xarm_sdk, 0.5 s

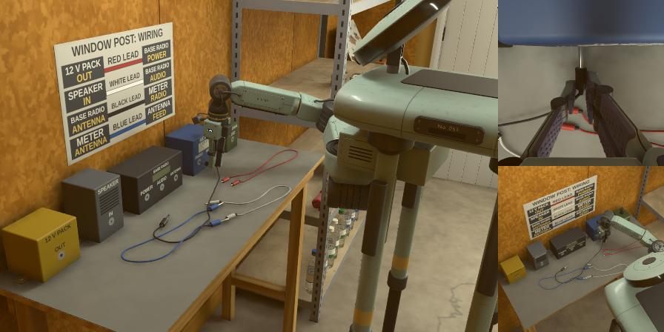R 730 -104 903, 9 1 -100, 14 -99 0, 14. Base. Camera -190 1105 1531, 50 -77 -39, -83 -55 3
arm.set_servo_cartesian([729.8, -103.5, 902.6, 179.9, -5.5, 8.2])
arm.set_gripper_position(96)
base.move(0.0, 0.0, 0.0)

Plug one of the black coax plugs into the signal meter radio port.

arm.set_servo_cartesian([742.6, -101.8, 902.8, 179.7, -5.6, 8.2])
arm.set_gripper_position(0)
base.move(-0.1, -0.3, 0.0)
